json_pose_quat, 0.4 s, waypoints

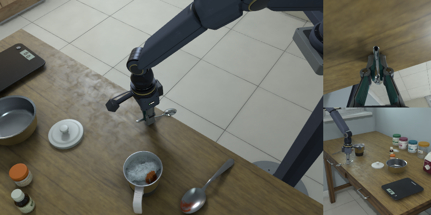R 595 9 19, -7 -3 -100, 37 -93 0, 6. Camera 634 544 718, -9 -63 -77, -99 14 0
{"arm": {"position": [0.595, 0.009, 0.019], "rotation": [0.009, 0.981, 0.189, -0.036], "gripper": 0.006}}

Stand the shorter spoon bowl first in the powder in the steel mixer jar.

{"arm": {"position": [0.602, 0.040, 0.126], "rotation": [-0.103, 0.944, 0.290, 0.116], "gripper": 0.000}}
